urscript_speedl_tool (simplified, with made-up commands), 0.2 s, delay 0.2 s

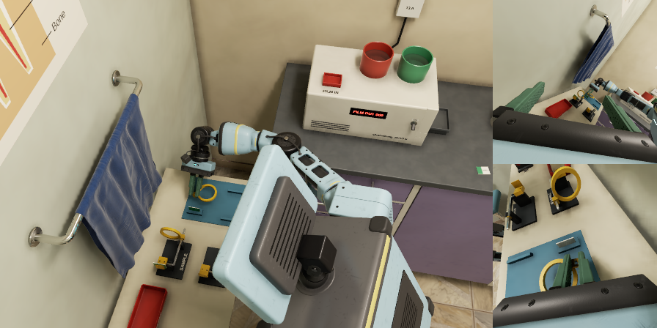R -214 1380 837, -18 71 -68, -95 6 31, 14. L -297 1088 86, -33 7 94, 90 -29 33, 110. Base. Camera 1426, -2 82 57, 100 2 0

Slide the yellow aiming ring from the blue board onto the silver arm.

right: speedl(in_tool([0.007, -0.068, 0.009, -0.02, 0.00, 1.09]), a=5)
right: rq_move(255)
left: speedl(in_tool([0.000, 0.000, 0.000, 0.00, 0.00, 0.00]), a=5)
left: rq_move(0)
set_base([0.000, 0.000, 0.00])
